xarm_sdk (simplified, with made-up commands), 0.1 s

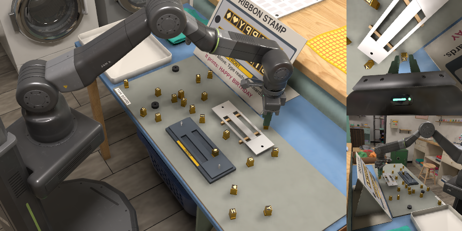R 492 -562 53, 0 0 -100, 87 49 0, 26. Base. Camera -471 -849 1072, 57 39 -72, 56 -83 -1
arm.set_servo_cartesian([492.3, -561.8, 52.7, -179.9, 0.1, 119.4])
arm.set_gripper_position(202)
base.move(0.0, 0.0, 0.0)

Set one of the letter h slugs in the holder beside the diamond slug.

arm.set_servo_cartesian([492.0, -561.0, 41.5, -179.9, 0.0, 119.4])
arm.set_gripper_position(1)
base.move(0.1, 0.2, 0.0)
